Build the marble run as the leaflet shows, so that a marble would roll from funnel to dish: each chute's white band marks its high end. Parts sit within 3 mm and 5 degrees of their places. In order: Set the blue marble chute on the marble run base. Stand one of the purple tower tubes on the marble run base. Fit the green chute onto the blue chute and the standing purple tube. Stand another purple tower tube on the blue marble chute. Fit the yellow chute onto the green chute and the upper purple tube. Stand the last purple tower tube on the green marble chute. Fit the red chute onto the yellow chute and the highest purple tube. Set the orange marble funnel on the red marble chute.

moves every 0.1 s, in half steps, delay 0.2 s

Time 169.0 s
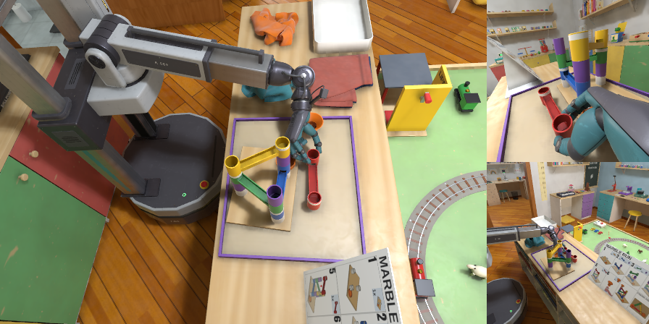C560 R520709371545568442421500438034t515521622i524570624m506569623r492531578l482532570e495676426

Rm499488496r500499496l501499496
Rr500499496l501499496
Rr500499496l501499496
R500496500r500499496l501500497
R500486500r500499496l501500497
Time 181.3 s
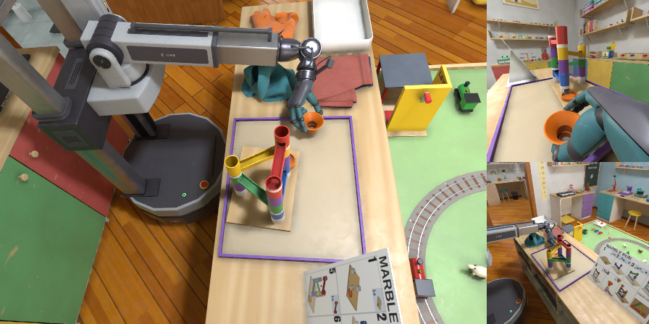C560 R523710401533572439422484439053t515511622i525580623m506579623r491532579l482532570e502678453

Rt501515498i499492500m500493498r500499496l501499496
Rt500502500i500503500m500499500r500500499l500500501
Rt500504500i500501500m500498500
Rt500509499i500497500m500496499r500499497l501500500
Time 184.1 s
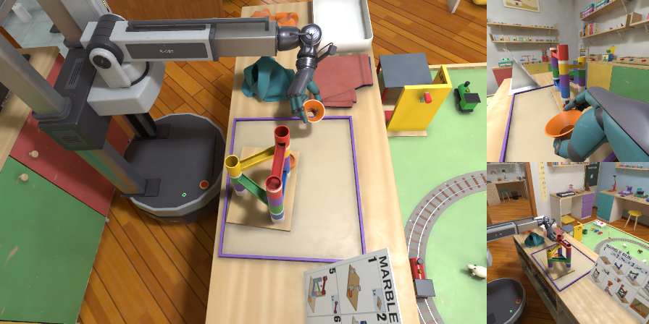C560 R523695401533572439422484439044t515517622i524583623m506570622r492529565l483531557e501664452

R491402473496500499500
R486402463494498498500
R481406454493498497500
R475414442490498497500
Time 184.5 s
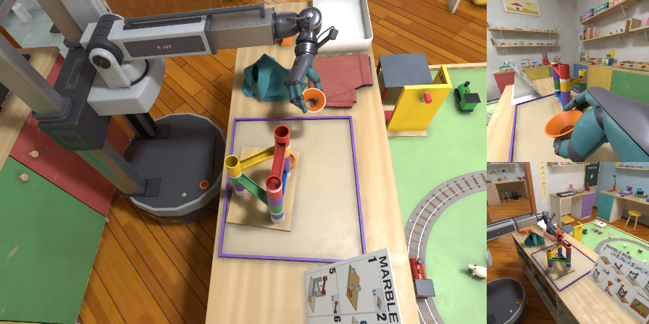C560 R522679397533571438422484439044t515517622i524583623m506570622r492529565l483531557e500652450

R474422433488498496500
R470430425488498496500
R467438420488498496500
R463446414487498494500
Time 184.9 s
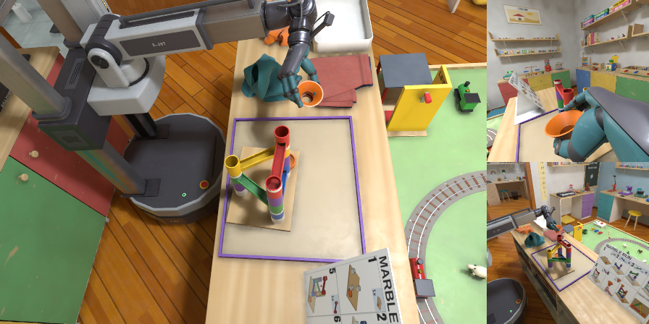C560 R517660386536567435423482439044t515517622i524583623m506570622r492529565l483531557e494639442

R463456412487498494500
R461464408484498495500
R461472405484498495500
R461480402484498495500
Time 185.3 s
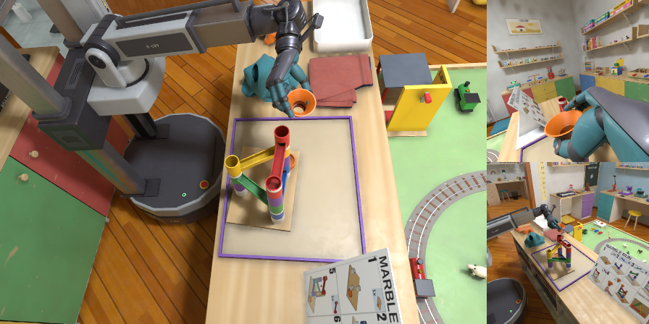C560 R509648368540560430423480439044t515517622i524583623m506570622r492529565l483531557e486632428

R459486401484496495500
R459496401487496494500
R461504402487498494500
R465514413487498494500
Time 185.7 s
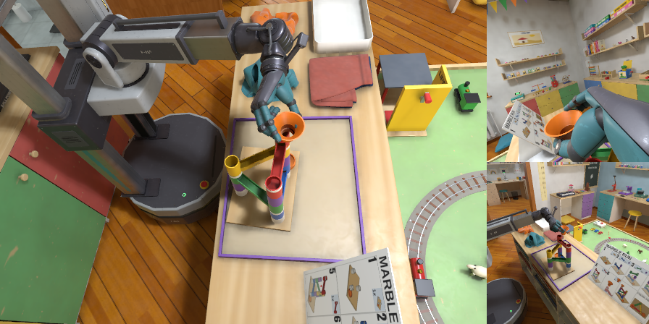C560 R500642347543550425424476440044t515517622i524583623m506570622r492529565l483531557e477633413

R471520428488498496500
R482524452
R492524475496500499500
R498514493
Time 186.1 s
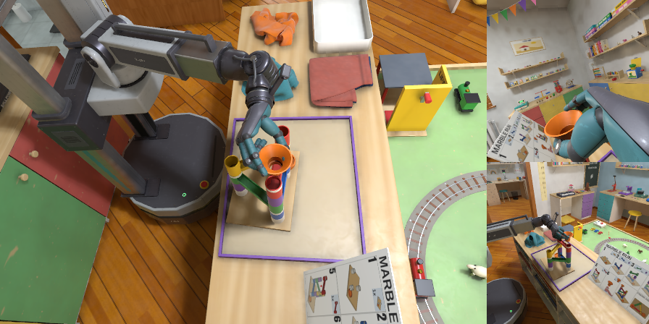C560 R493644328546542422424473441044t515517622i524583623m506570622r492529565l483531557e469638398

hold
hold
R503502500
hold
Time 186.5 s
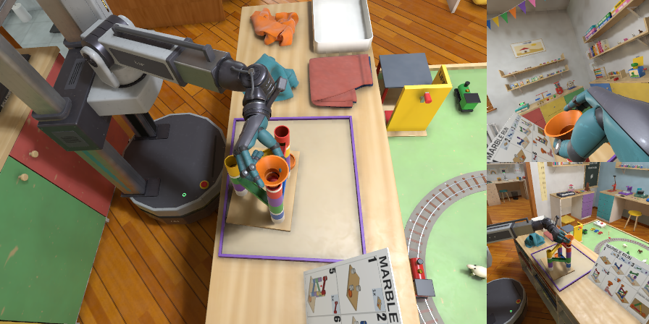C560 R491647325547540421424472441044t515517622i524583623m506570622r492529565l483531557e468642396

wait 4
R502500501
hold
hold
hold
R503502500
R503504500
R502508501
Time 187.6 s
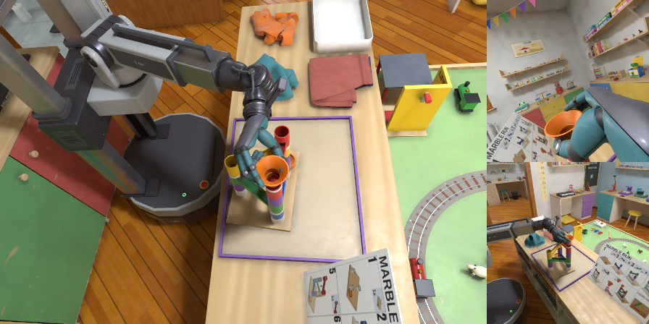C560 R491647325546540421424472441044t515517622i524583623m506570622r492529565l483531557e468642396

R502510501
R502510501
R503510500
R503510500
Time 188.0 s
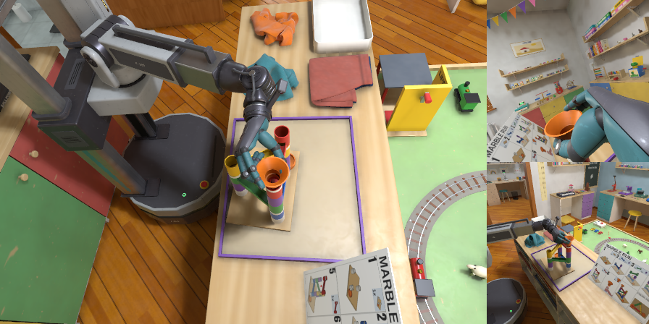C560 R491649325546540421424472441044t515517622i524583623m506570622r492529565l483531557e468644396

R500510500
R500510500
R502508501
R503506500
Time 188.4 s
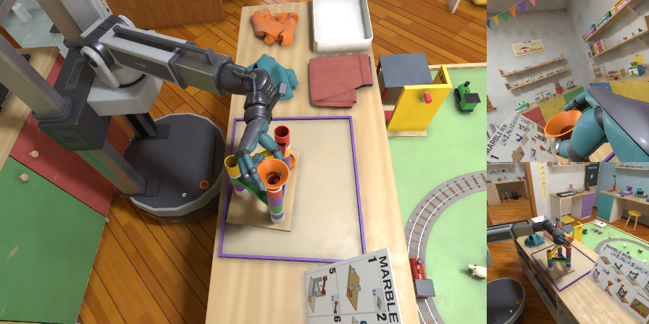C560 R491651325546540421424472441044t515517622i524583623m506570622r492529565l483531557e468645396

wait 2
Rt500512498i498491500
hold
Rt500506499i499495500m500498499r500500499
Rt500501500i501500500m500501500r499500500l499500500
Rt500499500i500501500r499500500l500500499
Rm500501500r500500499l501500500
Rt500499500i499501500m500501500r501500500l501500500
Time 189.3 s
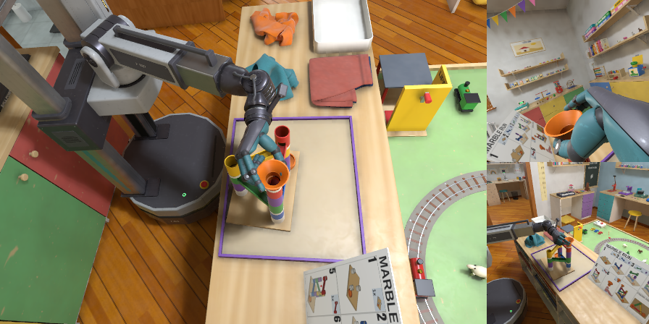C560 R491652325547540421424472441045t516517622i524584623m506571622r492528565l483531556e468646396

Rt500499500i500501500m500502500
Rt500495500i500505500m500506500l500500501
Rt500492500i500510498m500512500r500500504l500500506
Rt500489500i500511498m500517501r499502509l500500510
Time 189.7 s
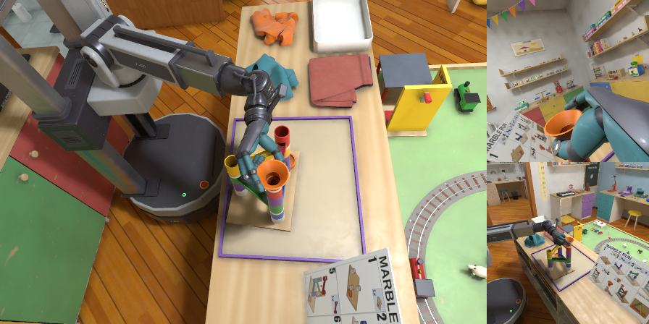C560 R492652325546540421424472441049t516516622i524586623m506572622r492528565l483531556e468646396

Rt499489500i500511497m500517500l500499508
Rt499489500i500509497m500515500r500502506l499501505
Rt500489500m500513500r500501503l499502504
Rt500489500m500511500r500501503l500502504
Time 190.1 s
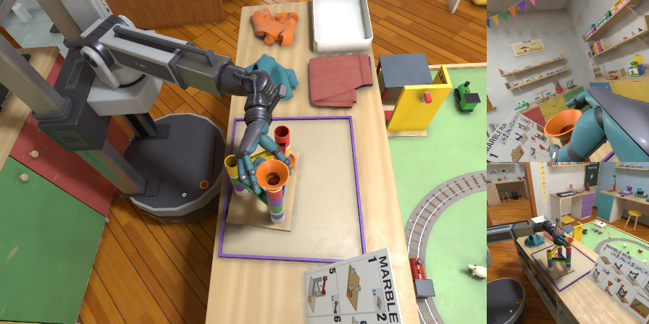C560 R492652325546540421424472441077t515503622i524599620m506592623r491530574l483531565e468646396

Rl500501505
hold
Rr500500501l500500501
Rl500500501
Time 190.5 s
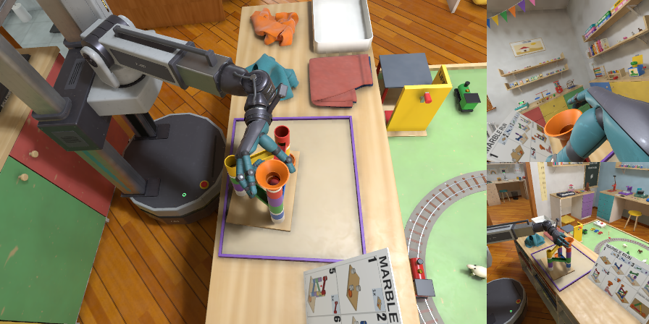C560 R492652325546540421424472441093t515490622i524604619m506604623r491531578l482532570e468646396

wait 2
R498496509
R493490518
R486478530
R480466541
R475452554
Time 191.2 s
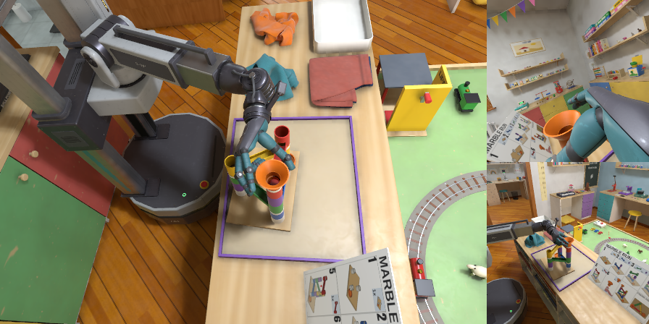C560 R491651327547540421424472441093t515490622i524604619m506605623r491531578l482532571e467645397

R473442560498500499500
R473434560
R475430557
R478434547
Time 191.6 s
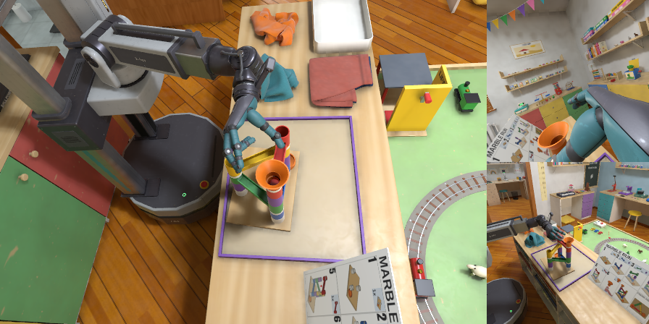C560 R485641338547540421424473441093t515490622i524604619m506605623r491531579l482532571e461637407

R483446537
R490462522
R494476513
hold
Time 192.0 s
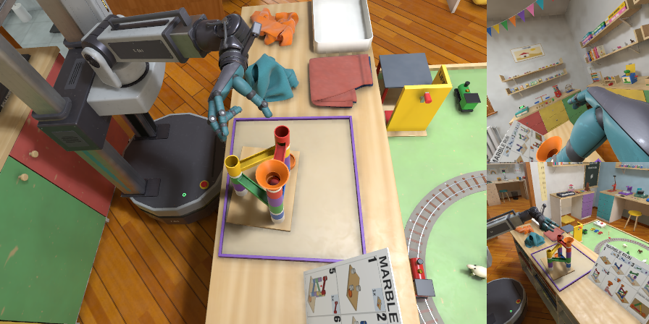C560 R480628348547540421424473441093t515490622i524604619m506605623r491531579l482532571e456627416

R502498501
R503500500
hold
hold
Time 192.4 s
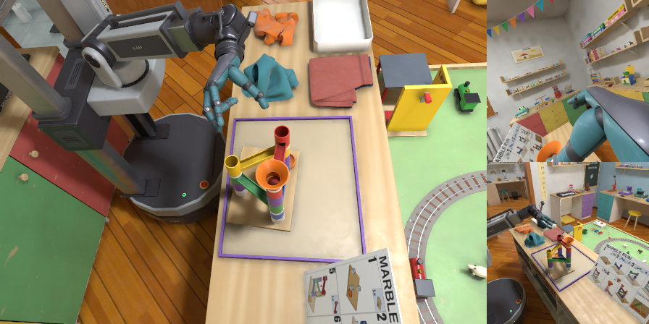C560 R479625350547540421424473441093t515490622i524604619m506605623r491531579l482532571e455624417

hold
hold
hold
hold
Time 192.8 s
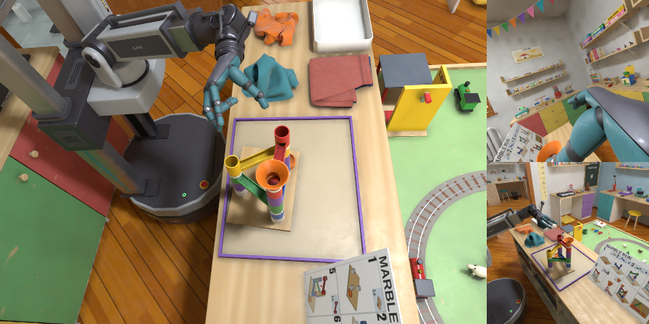C560 R479624350547540421424472441093t515490622i524604619m506605623r491531579l482532571e455624417

hold
hold
hold
hold
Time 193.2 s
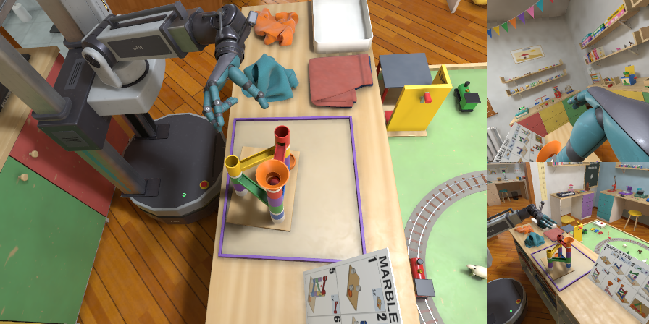C560 R479624350547540421424472441093t515490622i524604619m506605623r491531579l482532571e455624417

done
